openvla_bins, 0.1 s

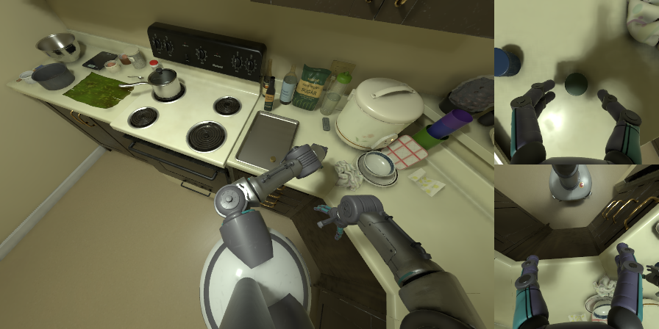R 252 180 517, 0 48 88, -40 -80 44, 83, tips 0 -50 96, 8 49 97, -8 49 97. L 345 -8 836, 32 25 92, 57 72 -39, 47, tips 0 29 96, 8 -29 97, -8 -29 97. Camera 765, 0 -48 -88

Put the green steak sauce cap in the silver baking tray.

128 128 128 128 128 128 255 128 128 128 128 128 128 128 128 128 129 129 132 128 128 128 133 128 131 128 128 126 128 128 126 128
